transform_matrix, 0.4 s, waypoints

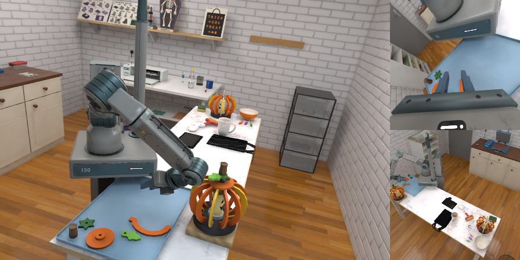R 373 160 160, -58 -55 -60, -38 83 -40, 29. Base. Camera 1219 57 738, -89 26 -38, 24 97 11
matrix: -0.722 -0.378 -0.579 0.373 0.006 0.834 -0.551 0.160 0.692 -0.401 -0.600 0.160; gripper: 0.029
base: 0.000 0.000 0.000

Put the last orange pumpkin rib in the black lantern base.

matrix: -0.391 -0.409 -0.824 0.405 -0.163 0.912 -0.375 0.124 0.906 -0.012 -0.424 0.052
